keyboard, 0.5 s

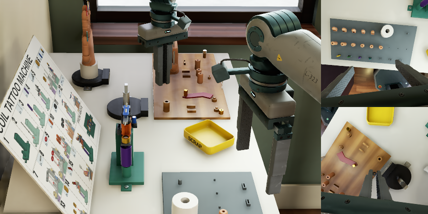R 15 683 1324, 0 100 0, -86 0 -51, 12. L 187 589 805, 0 100 0, -26 0 97, 128. Base. Camera 767, 1 50 86, 100 -1 0

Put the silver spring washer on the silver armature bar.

R> a37 r43 s96 e13 x3
